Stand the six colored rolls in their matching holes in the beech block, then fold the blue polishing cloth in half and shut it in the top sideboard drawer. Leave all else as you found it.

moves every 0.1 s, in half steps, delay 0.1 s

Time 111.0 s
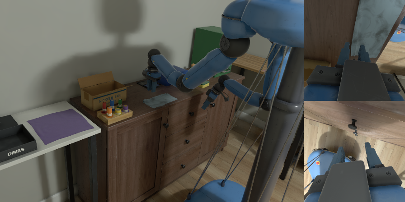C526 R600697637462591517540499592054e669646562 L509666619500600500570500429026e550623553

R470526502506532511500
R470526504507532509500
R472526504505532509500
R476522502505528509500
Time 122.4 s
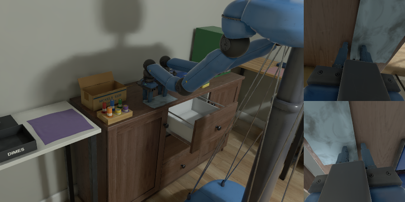C526 R528681638500600500430500572034e599614603 L503681614500600500570500429034e549625548

R504502497500500500474 L504500497500500500466
R504502497 L504500497
R504500497 L504500497
R504502497 L504500497
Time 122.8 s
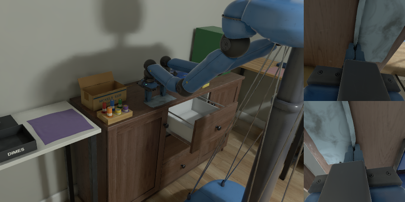C526 R529681637500600500430500572006e600615602 L504680613500600500570500429006e549626547

R503502495 L503500495
hold
hold
hold
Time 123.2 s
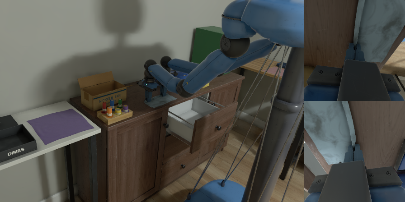C526 R529681637500600500430500572006e601616602 L505680612500600500570500428006e550627547

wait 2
R505486495505500503500 L505486493505500503500
R510470488507500507500 L512470486507500507500
R517456481510500511500 L519458481510500511500
R524446474514500512500 L525448476512500512500
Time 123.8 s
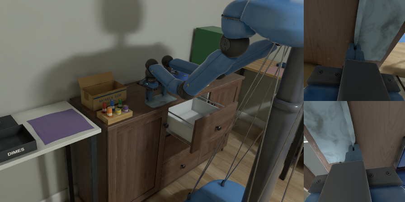C526 R530678635498600503430497571003e604620600 L506678611498600503570504429006e552630544

R532444471514500514500 L534446469514500514500
R538444468515500516500 L542446467517500516500
R550446466517500516500 L552448468517500516500
R559450465519500515500 L562452466515500516500
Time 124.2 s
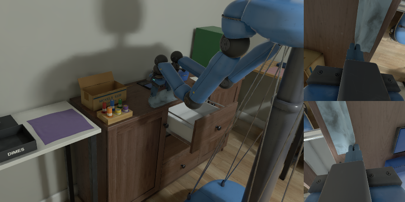C526 R537666629486598513431481570003e615631592 L513666605486598515568520430003e561638534

R572460469516502514500 L573464473514500514500
R582472478512502512500 L580478482512500510500
R588490491507502507500 L586492493507502507500
R591506502505502503500 L589504503
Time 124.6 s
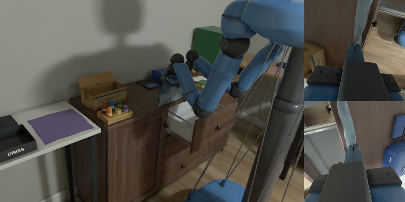C526 R552657623476594525435465568003e632641584 L528658599476594525566534433003e572644522

R592514508 L590512509502502500500
R593516510 L591514511502502500500
R593516510 L591516511500502500500
R590516509500502500500 L591520511
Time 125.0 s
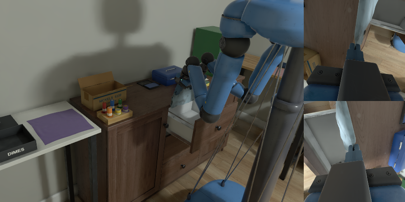C526 R573659624474593526436463567003e649646578 L548659600475593527564537433003e578645517

R589524511498504498500 L589526513497502496500
R589532515497502494500 L587532515495502495500
R586540517493502491500 L584540520491502491500
R580548518488502488500 L578548521488502488500
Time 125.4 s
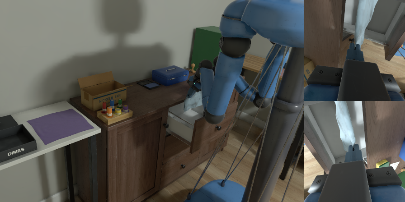C526 R593664626476594525436465569003e664647571 L568665603476594525564534431003e582646517

R574556519486502486500 L570556520486502486500
R568562520485502484500 L563564519485502484500
R557572516483502484500 L553572514485502484500
R544582510483500484500 L542578512485500484500
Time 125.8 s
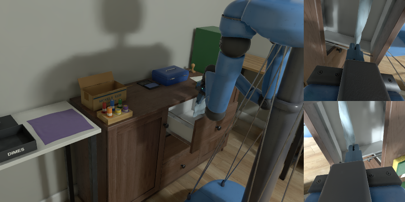C526 R610676631486598515435479573003e668647566 L584678607486598515566520427003e585644523

R527588506485500484500 L527584508486500486500
R515590504488500486500 L513586504488500488500
R503586504491500491500 L501586504493500491500
R495578507 L495580509
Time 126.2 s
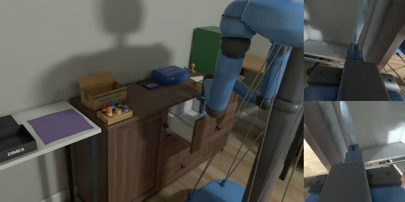C526 R617696632497600503433496574002e666647567 L591696609496600504567505426003e585643527

R490572514503500504500 L490574514502500502500
R485570519507500507500 L483568519505500505500
R478562526511500508500 L478560526509502507500
R472554530512500510500 L472556530511502508500
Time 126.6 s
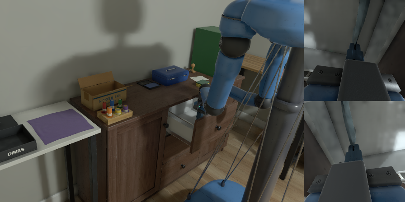C526 R615713635496600504433495574002e664647569 L589713612496600504567506426003e585642531

R469550535512500510500 L469550535512500510500
R465544538512500510500 L467544537512498510500
R466538540512500510500 L467538537512500510500
R467532537512500510500 L467532535511500508500
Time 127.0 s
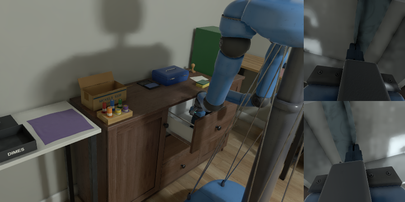C526 R608725643489599512434484573002e661647574 L582725620489599512566516427003e585639538

R470524531509500509500 L470524531509500507500
R478516526507502505500 L478516526507500507500
R488508514 L488508514
R497502505502500502500
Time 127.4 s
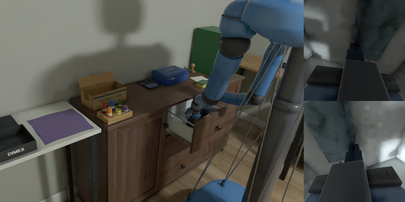C526 R601731650483597519436475572002e657647579 L576731627484597519565525428003e584634546

hold
hold
hold
hold
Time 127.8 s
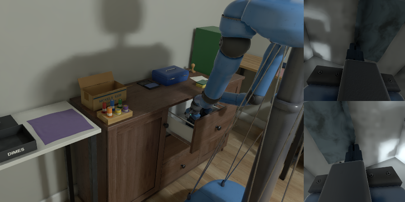C526 R601731650483596520436474572002e657647579 L576731627483597519565526428003e584634547

R500500500500500500523 L500500500500500500523
hold
hold
hold
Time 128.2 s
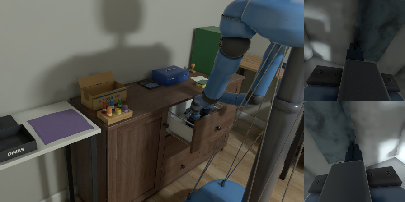C526 R601731650483597520436474572002e657647579 L576731627483597519565526428003e584634547

hold
hold
hold
hold
R500490498 L500490500
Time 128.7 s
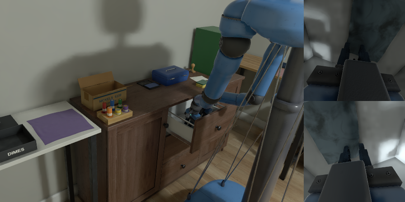C526 R601731650483596520436474572025e657647579 L576731627483597519565526428026e584634547

R498472500 L498476502
R500454500 L498458500
R504438497 L502444498
R507424491 L507432493
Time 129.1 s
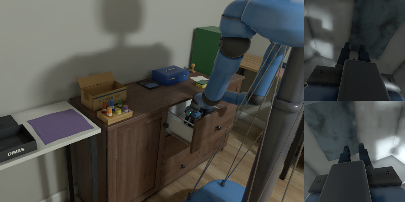C526 R601726650483596520436474572025e658647578 L575726628483597519565526428026e583636543

R514410484 L510418488
R517406481 L514410484
R517414479 L515408481502498500500
R516428469500500500496 L509412476504494499516
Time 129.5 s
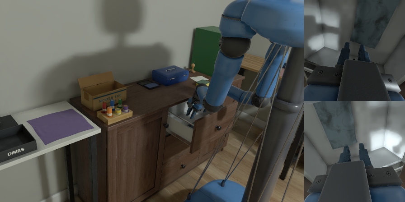C526 R603707648482596520436473572025e662647572 L577709625483597520565526428026e584640534

R517446451 L495420466506488499500
R522458432500500502488 L483424456508482501540
R525462413 L474424449510480500540
R528460405502500502493 L470422446512478500540
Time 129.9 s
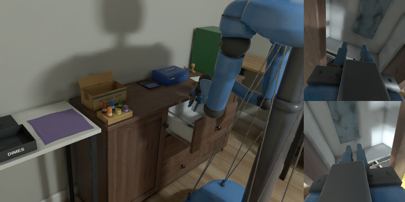C526 R608693637482596520436473572013e669647564 L577690618481596523570529435044e584644525

R528456405 L467420442512478502535
R528462407502500502495 L470424446510480502500
R528474407 L473434454509480503500
R527496413500500502500 L478448463507484503500
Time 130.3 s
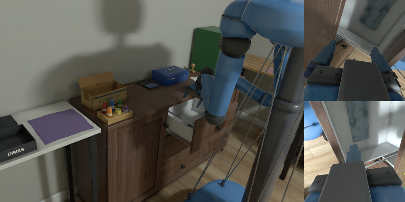C526 R614684616481595523436470571000e686642552 L570673606477593529579535450094e583646514

R523518422 L484462474504490501500
R516540433 L490478485502494502500
R506562448 L495490497
R499562466
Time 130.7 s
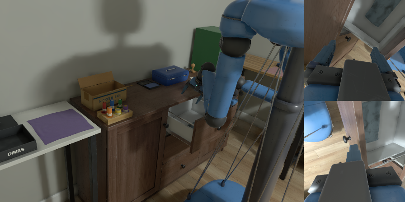C526 R619687599480595523437469571000e704635554 L567664599473591530583538458094e582647510

R497550478
R496530488
L500500498
hold
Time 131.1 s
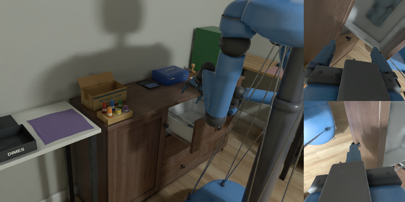C526 R619699593480595523437470571000e708634561 L566664600473591530583538459094e582647511

R500500500
hold
R495500509502500502500
R487500522505500503500
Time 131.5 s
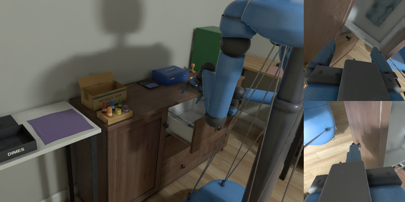C526 R618699593480595523437469571000e708634561 L566664599473591530583538459094e582647510

R477500534505500505500
R466500544507500505500
R455500553509500509500
R441500567514500512500
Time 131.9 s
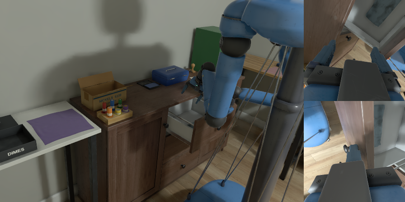C526 R613699600476594526438465570000e702637557 L567664599473591530583538459094e582647510

R429500579516500514500
R426498584516500514500
R428498584516502514500
R428498584516502514500
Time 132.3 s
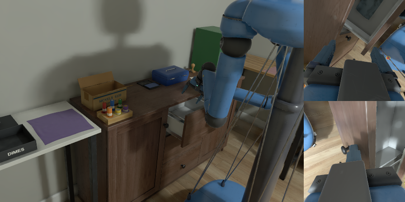C526 R600699615468588535441453565000e690642557 L567664599473591530583538459094e583647510

R429496581517502516500
R431496581517502516500
R438494574516502514500
R447494565514502510500
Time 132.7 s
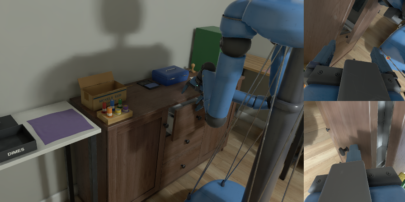C526 R586699631460581543446441560000e678645562 L567664599473591530583538459094e582647510

R457494553509502507500
R468494541507502505500
R476494532
R480494527
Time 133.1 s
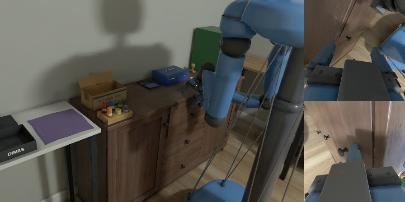C526 R578700639458578546448437557000e670647567 L566664599473591530583538459094e582647510

R483494525
R487494520
R491494518
hold
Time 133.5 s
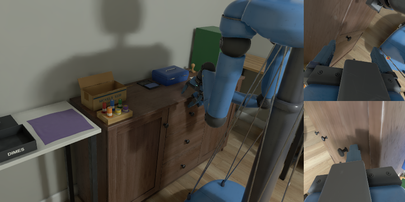C526 R576700641458578546448437557000e667647569 L566664599473591530583538459094e582647510

hold
R506492501503502504510
R518488485503502504528
R538490460502502500500
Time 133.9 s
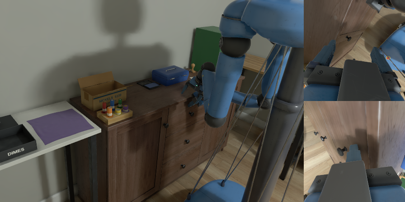C526 R577698641457577547449436557000e667647568 L566664599473591530583538459094e582647510

R550482444502500500540
R552474440502500500540
R548472444500500500540
R536480458500500500540
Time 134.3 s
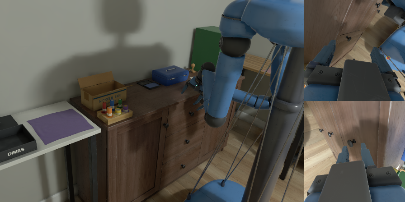C526 R588694629457577548449436557041e680645562 L566664599473591530583538459094e582647510

R524486474500500500540
R512492488500500500532
R503498495
hold
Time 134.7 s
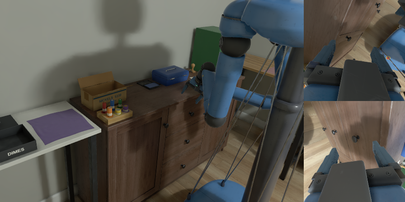C526 R592691624457576548449436557094e688643558 L566664599473591530583538459094e582647510

hold
hold
hold
hold
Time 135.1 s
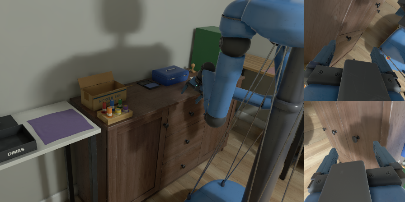C526 R592691624457577548449436557094e688643558 L566664599473591530583538459094e582647510

hold
hold
hold
hold
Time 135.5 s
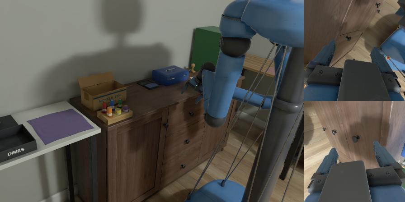C526 R592691624457577548449436557094e688643558 L566664599473591530583538459094e582647510

done
